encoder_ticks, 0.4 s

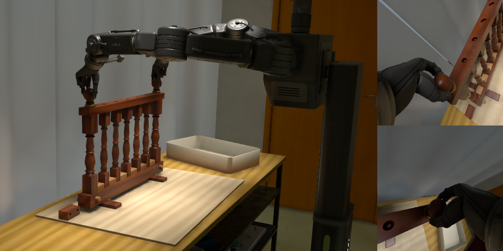R joints 106 18 -124 53 82 -71 86, 709 -235 423, -1 0 -100, 67 -74 0, 41, tips 13 12 104, 21 66 106, 5 66 106, -8 36 48, -19 34 43. L joints 98 37 -103 55 107 -51 -13, 703 259 423, -1 1 -100, -89 46 1, 42, tips 13 -12 105, 20 -65 105, 5 -67 106, -8 -33 48, -18 -33 43. Torso joints 926. Base. Camera -314 1681 658, 40 -90 -19, -91 -42 4
3254,2251,634,2652,2985,1239,3023,41,13,12,104,21,66,106,5,66,106,-8,36,48,-19,34,43,3162,2466,874,2676,3269,1471,1898,42,13,-12,105,20,-65,105,5,-67,106,-8,-33,48,-18,-33,43,926,0,0,2048

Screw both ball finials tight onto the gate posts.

3216,2430,771,2739,3137,1514,2259,52,13,7,104,20,70,105,5,72,105,-8,33,52,-18,33,47,3288,2357,627,2776,2967,1368,2877,50,13,-7,105,20,-70,105,5,-70,106,-8,-34,52,-18,-33,46,926,0,0,2048
